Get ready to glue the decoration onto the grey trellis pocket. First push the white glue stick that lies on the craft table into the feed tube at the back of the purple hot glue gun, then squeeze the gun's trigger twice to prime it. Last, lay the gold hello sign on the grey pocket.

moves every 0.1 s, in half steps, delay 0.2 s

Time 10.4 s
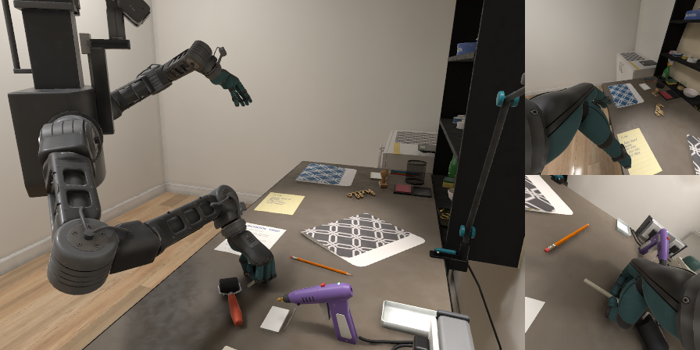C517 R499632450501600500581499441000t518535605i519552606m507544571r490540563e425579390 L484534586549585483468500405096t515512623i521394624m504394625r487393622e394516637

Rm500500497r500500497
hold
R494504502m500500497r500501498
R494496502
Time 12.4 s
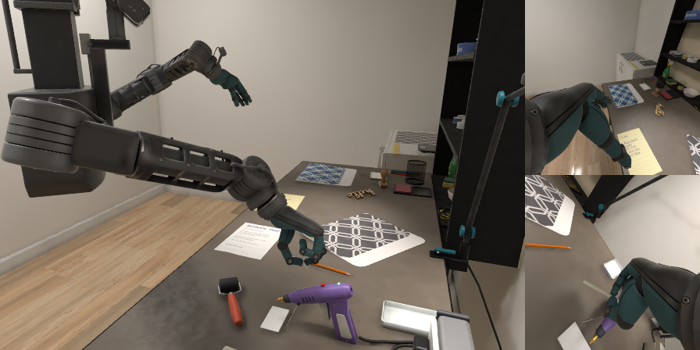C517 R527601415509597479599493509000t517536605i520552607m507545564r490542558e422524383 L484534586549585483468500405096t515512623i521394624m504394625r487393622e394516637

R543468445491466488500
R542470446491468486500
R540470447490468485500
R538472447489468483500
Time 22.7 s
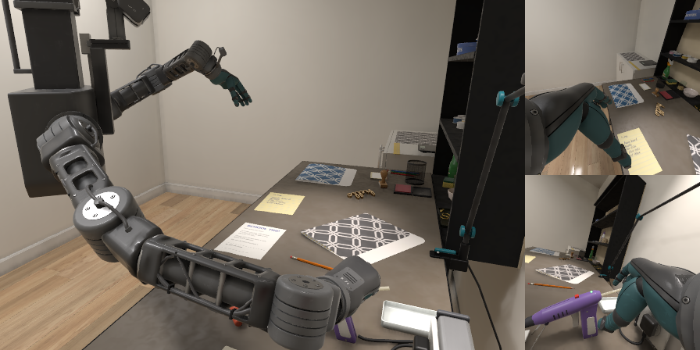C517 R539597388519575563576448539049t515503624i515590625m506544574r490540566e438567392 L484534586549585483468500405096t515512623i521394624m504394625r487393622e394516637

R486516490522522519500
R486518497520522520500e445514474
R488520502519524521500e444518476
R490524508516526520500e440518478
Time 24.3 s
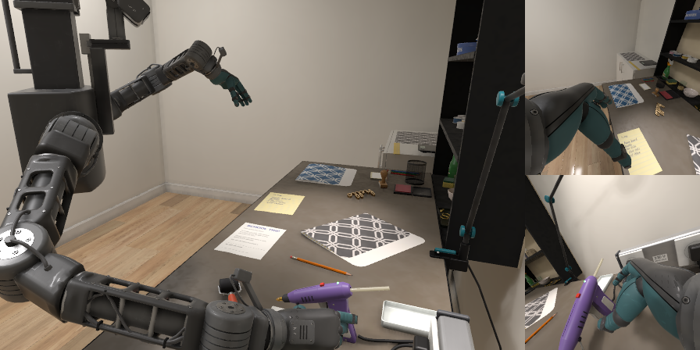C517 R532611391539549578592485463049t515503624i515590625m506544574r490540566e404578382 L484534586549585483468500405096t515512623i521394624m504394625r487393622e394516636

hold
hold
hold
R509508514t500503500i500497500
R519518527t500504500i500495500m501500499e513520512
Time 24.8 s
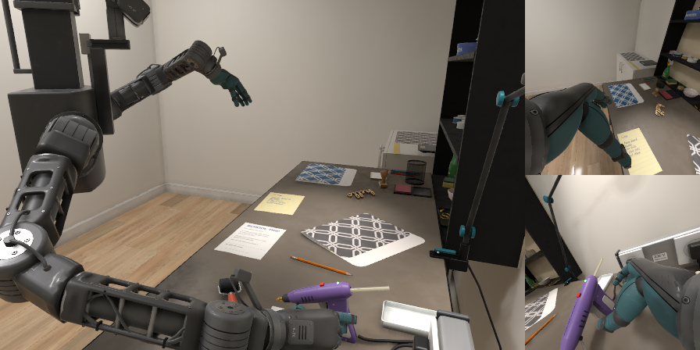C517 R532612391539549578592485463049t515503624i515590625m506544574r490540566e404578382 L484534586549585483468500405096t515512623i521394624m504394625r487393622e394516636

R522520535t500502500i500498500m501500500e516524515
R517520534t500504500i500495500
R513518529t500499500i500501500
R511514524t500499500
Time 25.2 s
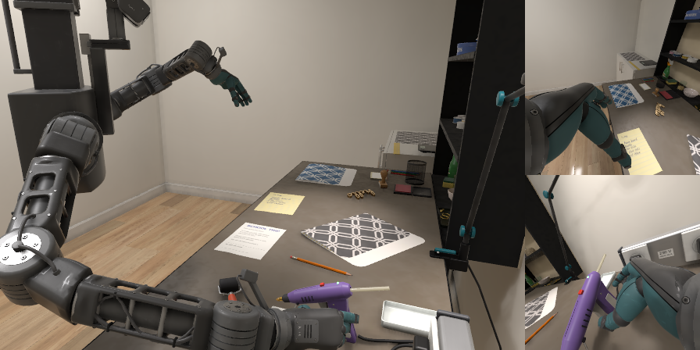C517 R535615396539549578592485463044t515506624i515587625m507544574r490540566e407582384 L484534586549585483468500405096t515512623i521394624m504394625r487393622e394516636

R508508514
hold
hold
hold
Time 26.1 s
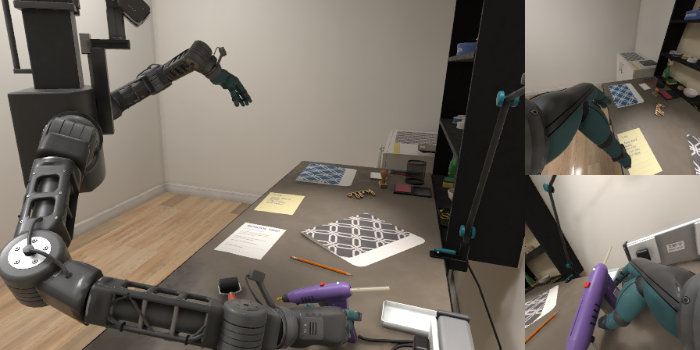C517 R537617400539549578592485463041t515508625i515584625m507544574r490540566e409583385 L484534586549585483468500405096t515512623i521394624m504394625r487393622e394516637

R502500499t500503500i500495500
R504500499t501513498i501484498m500500497r500501498
R506498498t502520496i503472495r500500497
R506498498t502524495i503474494m500500497r500500497
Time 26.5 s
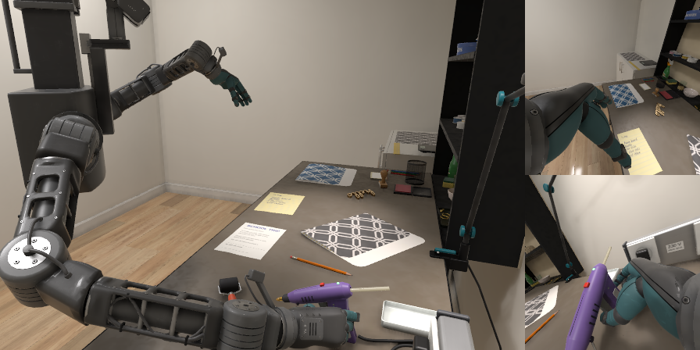C517 R537617400539549578592485463034t515513625i515582626m507544574r490540566e409583386 L484534586549585483468500405096t515512623i521394624m504394625r487393622e394516637

Rt503527494i503473493m500500497r500500497
Rt503527494m500500497r500500497
Ri502476494m500500497r500500497
Rm500500497r500500497
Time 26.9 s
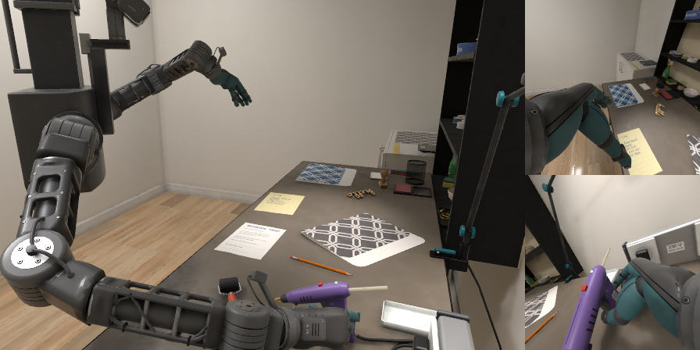C517 R538617400539549578592485463026t514517624i516574625m507544570r490541562e410583386 L484534586549585483468500405096t515512623i521394624m504394625r487393622e394516637

Rt505528493i503474493m500500497r500501497
Rt505530492i504472492m500500497
Rm500500497r500501498
Rr500501498
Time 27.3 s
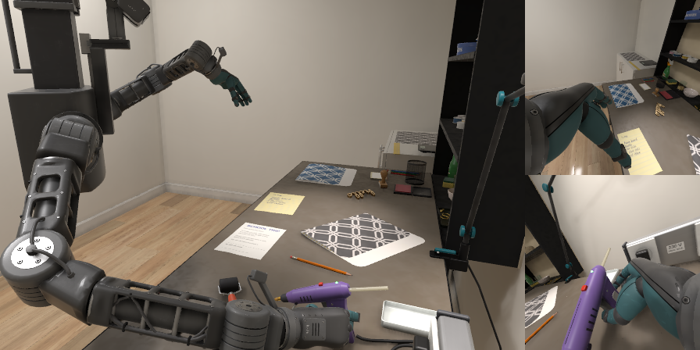C517 R538617400539549578592485463026t514518624i516574625m507544566r490541558e410583386 L484534586549585483468500405096t515512623i521394624m504394625r487393622e394516637

hold
Ri501471491m500501499r500501499
hold
hold
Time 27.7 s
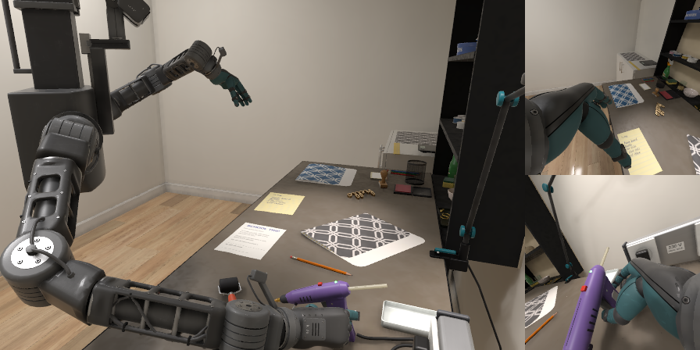C517 R538617400539549578592485463026t514518624i518574625m507544563r490542556e410583386 L484534586549585483468500405096t515512623i521394624m504394625r487393622e394516637

hold
R498500501t503516497i502485497
Rt499500500i501500500
R496502501t500498500i501502500
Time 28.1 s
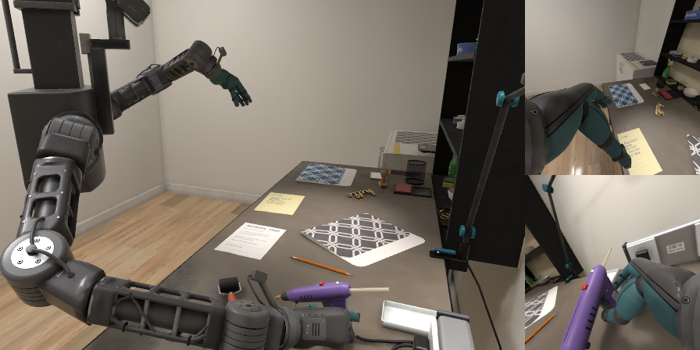C517 R538617400539549578592485463026t515518624i515574625m507545563r490543556e410583386 L484534586549585483468500405096t515512623i521394624m504394625r487393622e394516637

R494500500t500498500i500502500
Rt501494500i500506500m500499503r500499503
R496502501i500506500m500499507r500499505
Rt501496500i500506500m500498507r500499505
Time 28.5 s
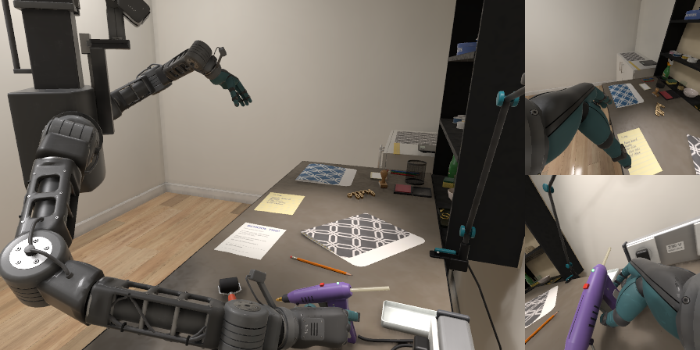C517 R537617400539549578592485463037t514511624i515581625m507545563r490543556e409583385 L484534586549585483468500405096t515512623i521394624m504394625r487393622e394516637

Rt501500500i500501500m500499507r500499506
Rt500501500m500500505r500499505
Rr500499504
Rt500506500i500494500r500499503
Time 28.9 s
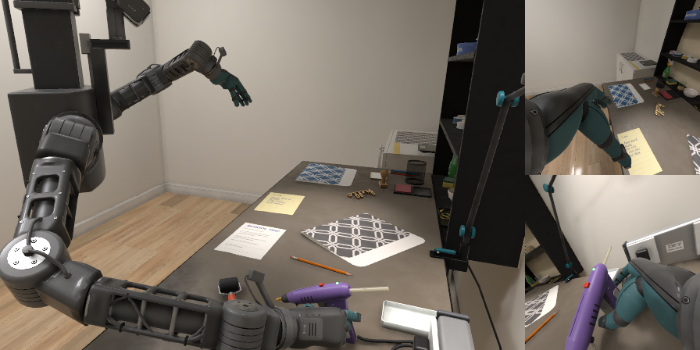C517 R537617400539549578592485463042t516507624i515586625m507543572r490541563e408583385 L484534586549585483468500405096t515512623i521394624m504394625r487393622e394516637

Rt500512500i500488500
Ri500488500
Rt500499500i500499500
R500500500t501510499i501489499m500500499r500501498
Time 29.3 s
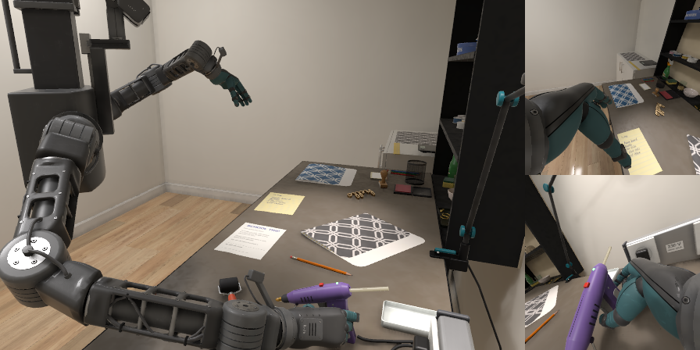C517 R537617400539549578592485463035t515513625i515581626m507544574r490540566e408583385 L484534586549585483468500405096t515512623i521394624m504394625r487393622e394516637

Rt501522496i502478496m500500497r500500497
Rt502531493i503469492r500500497
Rm500500497r500500497
R502500499t504531492i504469491m500500497r500500497
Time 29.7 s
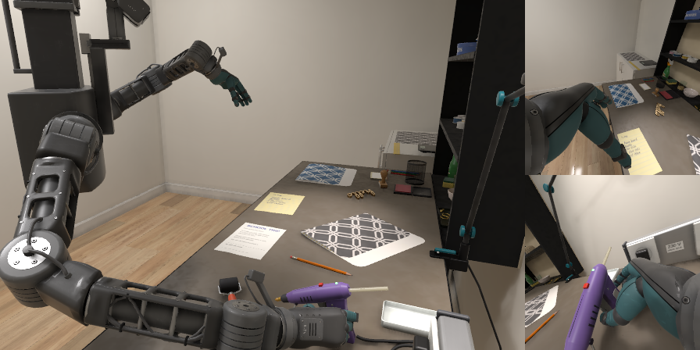C517 R537617400539549578592485463029t514516624i515577625m507544572r490540564e409583385 L484534586549585483468500405096t515512623i521394624m504394625r487393622e394516637

Rm500500497r500500497
R504498499t505531492m500500497r500500497
R504498499m500500497r500501497
R506498498
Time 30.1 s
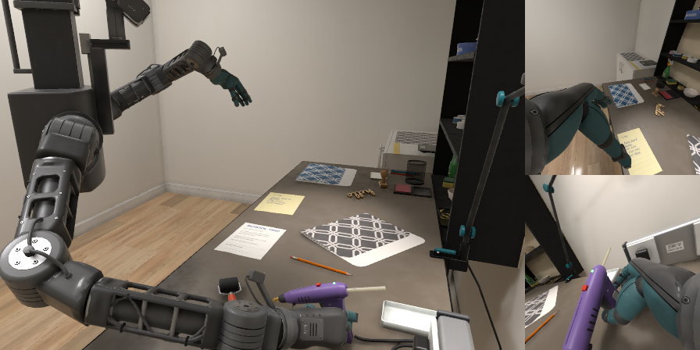C517 R537618400539549578592485463026t514518624i515574625m507544568r490540561e409583386 L484534586549585483468500405096t515512623i521394624m504394625r487393622e394516637

Rm500500497r500501498
hold
hold
Rm500501498r500501499
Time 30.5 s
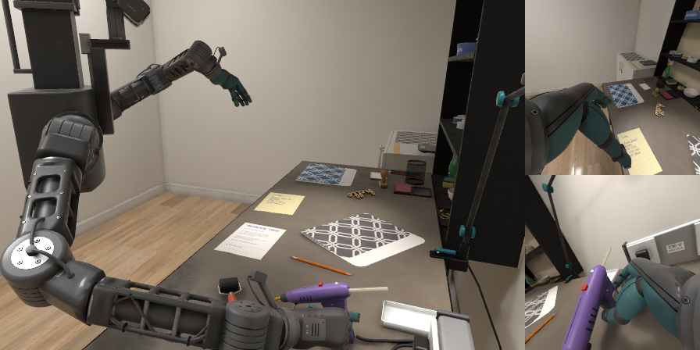C517 R538617400539549578592485463026t514518624i515574625m507544565r490541558e410583386 L484534586549585483468500405096t515512623i521394624m504394625r487393622e394516637

hold
Rt502516497i501485497m500501500
R498500501t499500500i500499500m500499501r500499501
R496500501t500498500i500502500
R494500502t501498500i501502500
Rt501494500i501506500m500500503r500499502
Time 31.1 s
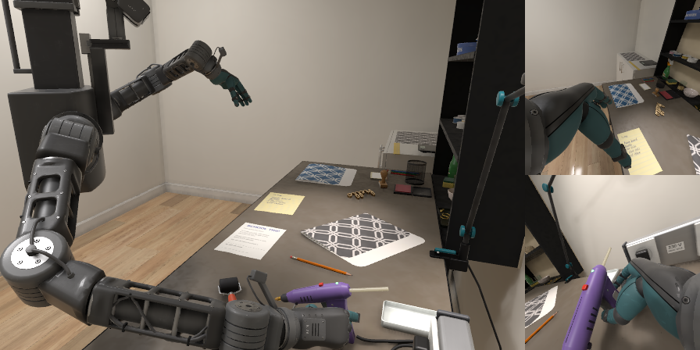C517 R538617400539549578592485463033t514513624i515578625m507544563r490542557e409583386 L484534586549585483468500405096t515512623i521394624m504394625r487393622e394516637

R496500501t501490500i501511500m500500506r500499505
R498500501i500512500m500500506r500499506
Rt501497500i500504500m499500506r500500506
R496494489t500501500m499500505
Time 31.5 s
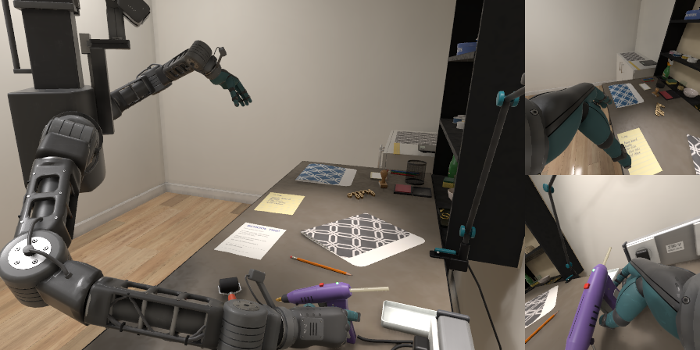C517 R537617400539549578592485463045t515505625i515588625m507543568r490540561e408583385 L484534586549585483468500405096t515512623i521394624m504394625r487393622e394516637

R487482471i500497500
R477470455m500500502r500500501
R475462450501500502500
R475448450501500504500e481460477
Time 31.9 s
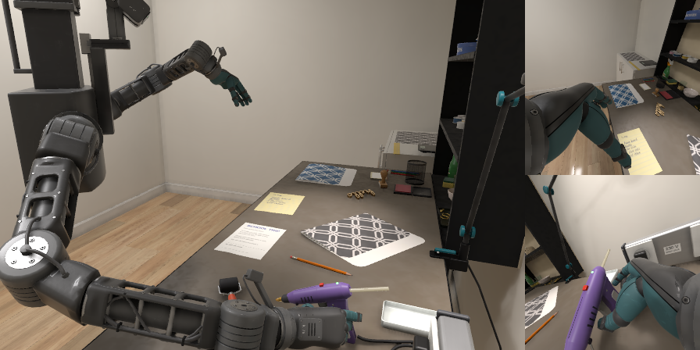C517 R535615396539549578592485463047t515504625i515589625m506543574r490540565e406582384 L484534586549585483468500405096t515512623i521394624m504394625r487393622e394516637

R478430453500502506500e479450474
R482416458498504507500e480446475
R484412463499504509500
R488422473499502509500
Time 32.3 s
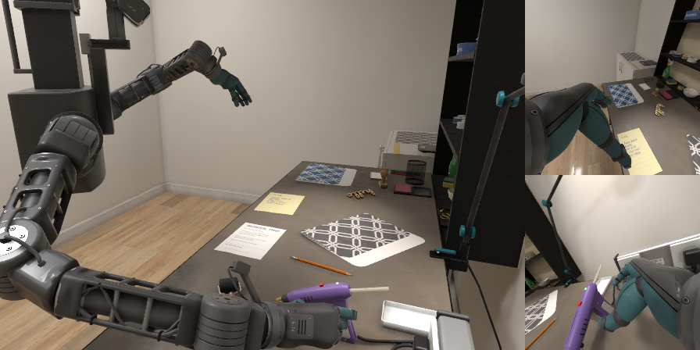C517 R530602386539550577592488462047t515505625i515589625m506543574r490540566e402572379 L484534586549585483468500405096t515512623i521394624m504394625r487393622e394516636

R492440479500502506500e496486495
R495462487500502504500e496498500
Re500502500
hold
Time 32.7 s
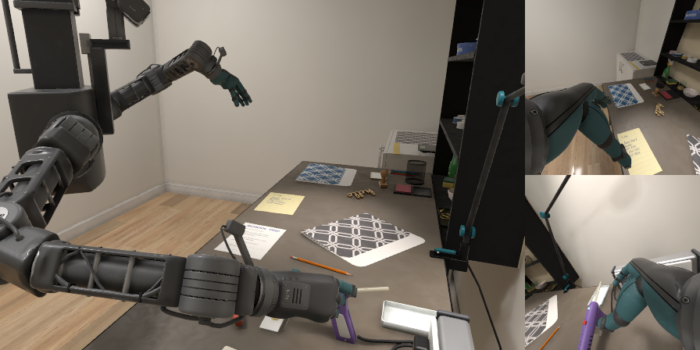C517 R528587380537553576591492460047t515505625i515589625m506543574r490540566e400567378 L484534586549585483468500405096t515512623i521394624m504394625r487393622e394516637

R500500500
hold
B502502503
B506506511
B511513523
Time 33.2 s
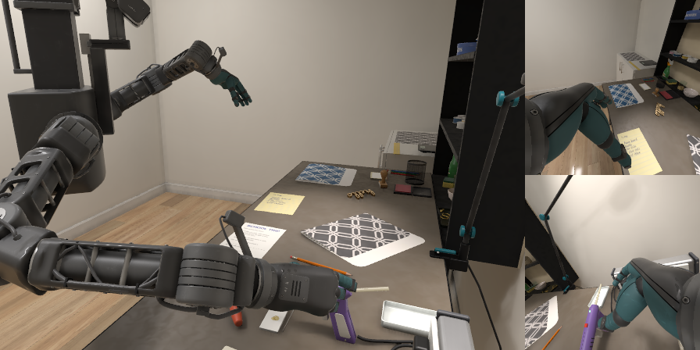C517 R527586380537553576591493460047t515505625i515589625m506543574r490540566e401568378 L484534586549585483468500405096t515512623i521394624m504394625r487393622e394516637

B517521535
B524527547
B531531557
B537535565
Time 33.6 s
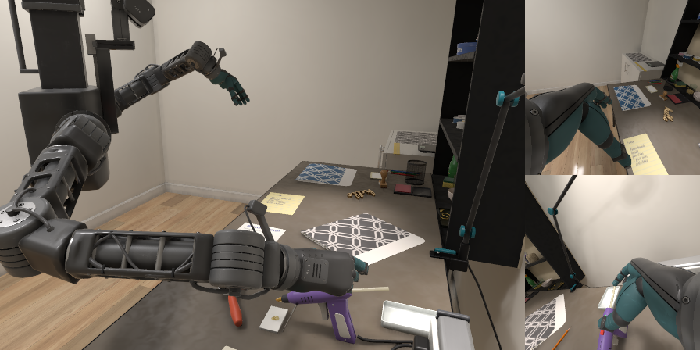C517 R540587401531553579594493467047t515505625i515589625m506543574r490540566e417568392 L481534603550585487475500403096t515512623i521394624m504394625r487393622e386516649

B542538571
B547538576
B551536579
B553533579
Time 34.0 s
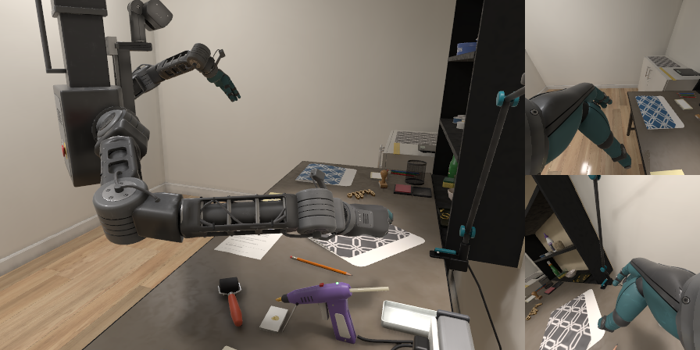C517 R568587458515553583599493487047t515505625i515589625m506543574r490540566e451568427 L470534645552585497495500400096t515512623i521394624m504394625r487393622e367516672

B553529577
B551525574
B548520568
B544515561
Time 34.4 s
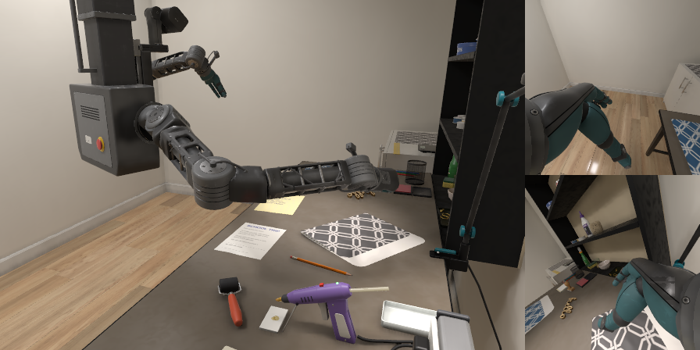C517 R591587529495553585599493510047t515505625i515589625m506543574r490540566e485568471 L453534689551585509518500402096t515512623i521394624m504394625r487393622e348516691

B538511551
B530507541
B521504529
B512503517
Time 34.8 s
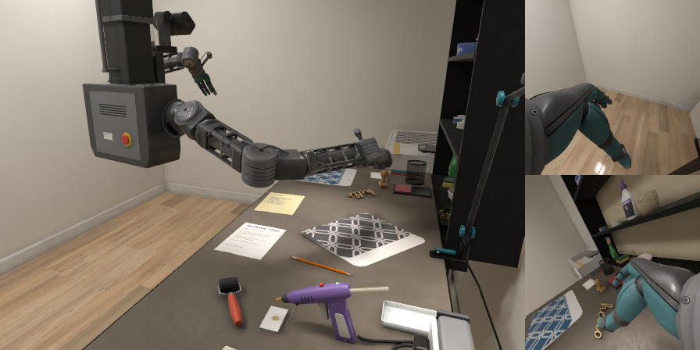C517 R601586583481553583596493526047t515505625i515589625m506543574r490540566e505567504 L438534717549585518534500406096t515512623i521394624m504394625r487393622e335516700

hold
hold
hold
hold
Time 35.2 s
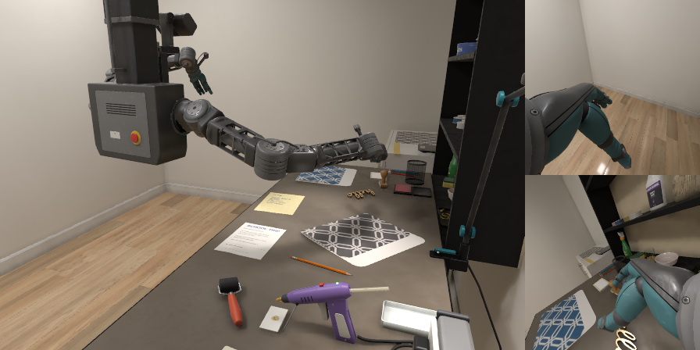C517 R602587596478553582595493531047t515505625i515589625m506543574r490540566e508568510 L433534723548585520538500408096t515512623i521394624m504394625r487393622e333516701

hold
hold
hold
R501502502497494493500t500503500i500496500
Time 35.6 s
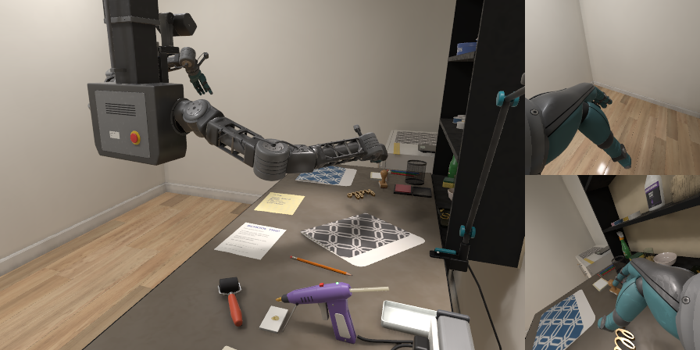C517 R602587596478553582595493530047t515505625i515589625m506543574r490540566e508568510 L434534722548585520538500408096t515512623i521394624m504394625r487393622e333516701

R500506506494488485500t500511500i500488500
R501508508492482478500t500511500
R501508508490480474500t500502500i500497500
R501510508489478472500t500507499i500493499m500500498r500500498
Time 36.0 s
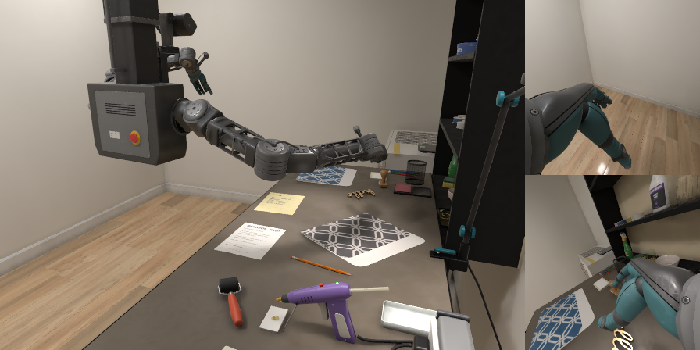C517 R602588597477558578591485538033t515513625i515579625m506543574r490540566e510568512 L434534722548585520538500408096t515512623i521394624m504394625r487393622e333516701

R499512509489478472500t500502500i500499500m500500501r500500501
R499510509489478472500m500500501r500500501
R499510509488478475500m500500501
R500510511488478475500e514488514
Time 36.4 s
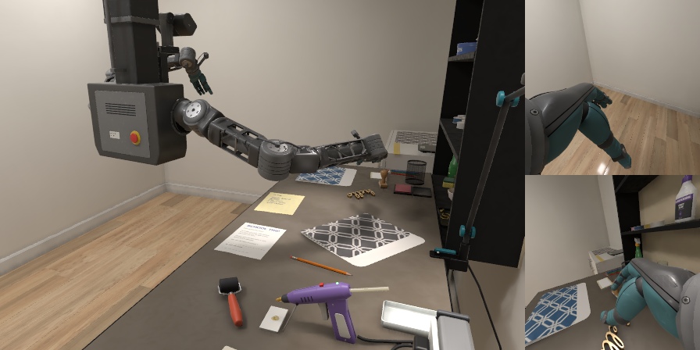C517 R602590598478567570581473552028t515516624i515576625m506543574r490540566e512569516 L434534722548585520538500408096t515512623i521394624m504394625r487393622e333516701

R502510510489478472500e514488514
R499510509489478472500
R499510509489478472500
R497512510489478472500
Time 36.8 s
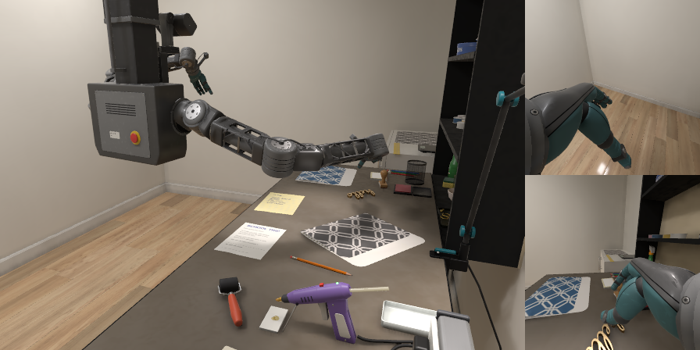C517 R602593600483578560563462568029t515516625i515577625m506543574r490540566e515567519 L434534722548585520538500408096t515512623i521394624m504394625r487393622e333516701

R499510509489478472500
R499510509488478475500
R499510509488478475500
R497512510489478472500
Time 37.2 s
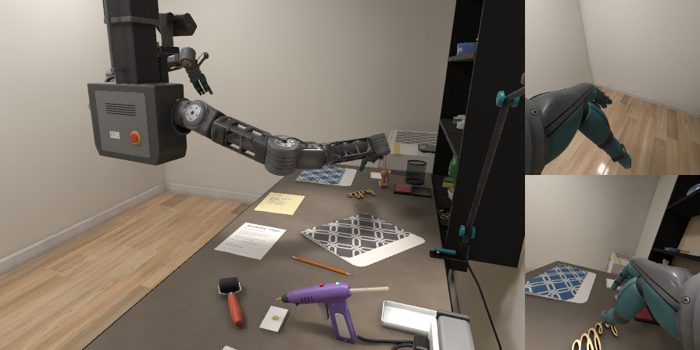C517 R602595601489585552545457579029t515516625i515577625m506543574r490540566e518566522 L434534722548585520538500408096t515512623i521394624m504394625r487393622e333516701

R497512510489478472500e507488508
R497512510489478472500e509484507
R499510509489478472500
R499512509490478474500
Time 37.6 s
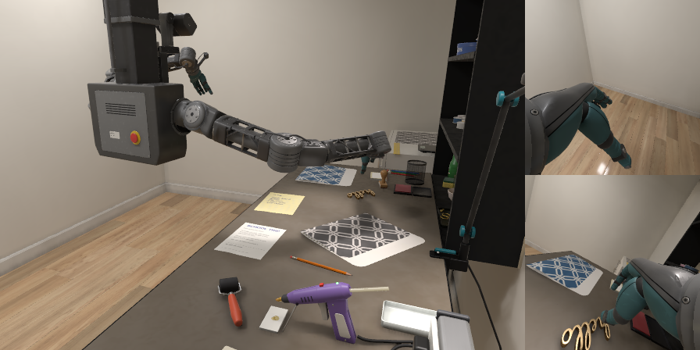C517 R602598603499590544523457588029t515516625i515577625m506543574r490540566e519564524 L434534722548585520538500408096t515512623i521394624m504394625r487393622e333516701

R497512508490478474500
R497512508489478472500
R497512508488478473500
R499512509488478473500
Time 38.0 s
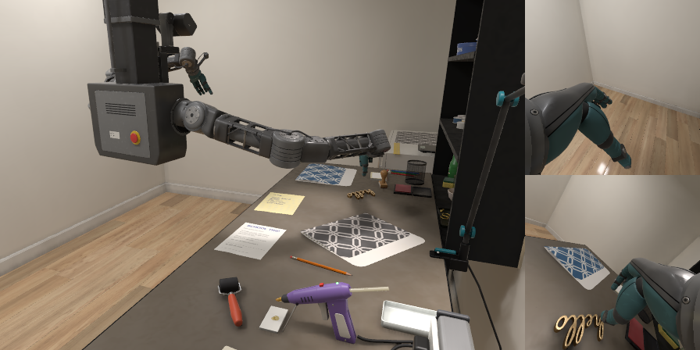C517 R602600604511592538500462593029t515516625i515577625m506543574r490540566e520563525 L434534722548585520538500408096t515512623i521394624m504394625r487393622e333516701

R499514509489478472500
R497514508490478474500
R496514506490478474500e503492501
R498514505489478472500
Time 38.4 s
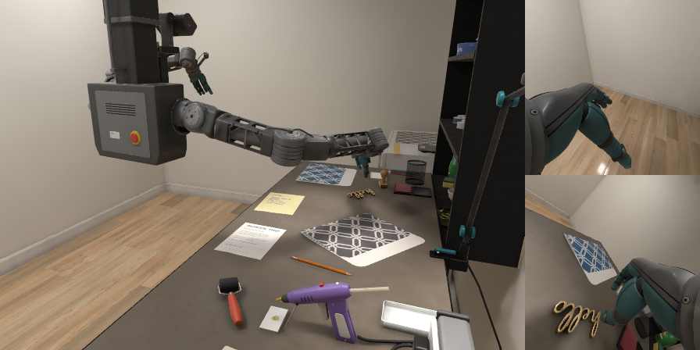C517 R603603606525591533478472593029t515516625i515577625m506543574r490540566e521562526 L434534722548585520538500408096t515512623i521394624m504394625r487393622e333516701

R498514505489478472500
R497514508490480474500
R498512507490480474500
R500512504492482478500
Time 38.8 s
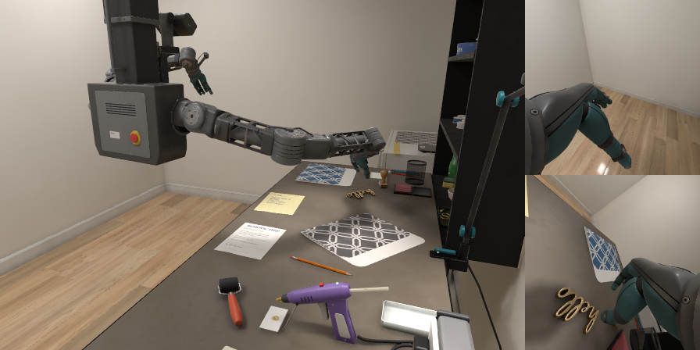C517 R602606607537588531459486590029t515516625i515577625m506543574r490540566e521561526 L434534722548585520538500408096t515512623i521394624m504394625r487393622e333516701

R499510503494486483500
R498506501496492491500
R498502501498496494500
hold
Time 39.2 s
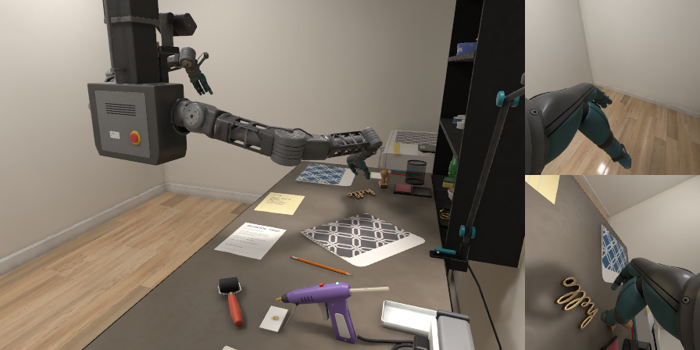C517 R602608608547583531447498585029t515516625i515577625m506543574r490540566e521562526 L434534722548585520538500408096t515512623i521394624m504394625r487393622e333516701

hold
R500500500500500500500
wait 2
R501528502
R500556504500502500500e500512506
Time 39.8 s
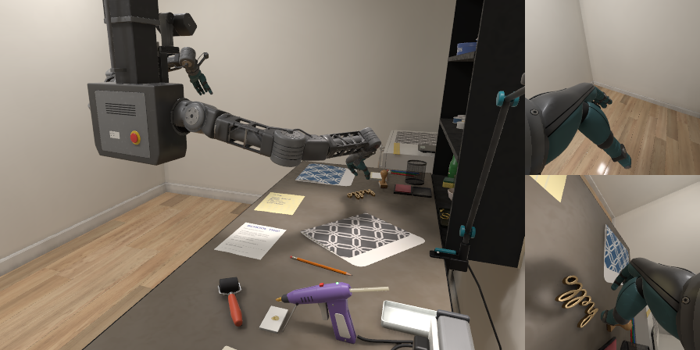C517 R602608608548582531446500584029t515516625i515577625m506543574r490540566e521562526 L434534722548585520538500408096t515512623i521394624m504394625r487393622e333516701

R497572503
R499568503500502500500
R501556502500502500500
R500542500
